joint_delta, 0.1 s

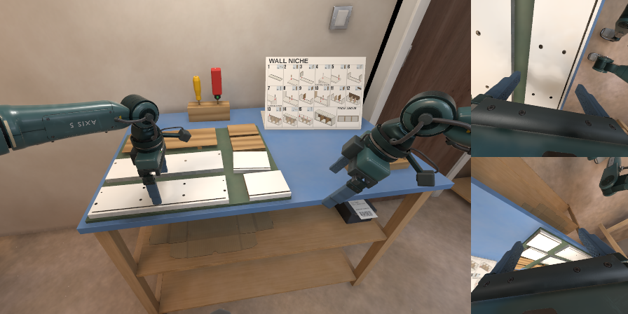R joints 97 71 -94 115 -80 67 -17, 446 -244 934, 22 37 -90, -87 50 0, 110. L joints 98 30 -108 78 -80 78 -40, 546 171 864, 0 0 -100, -100 -7 0, 110. Torso joints 323. Base. Head -4 37. Camera 116 -5 1266, 80 -5 -60, -6 -100 0

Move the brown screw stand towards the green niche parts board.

L512502506503507515500500
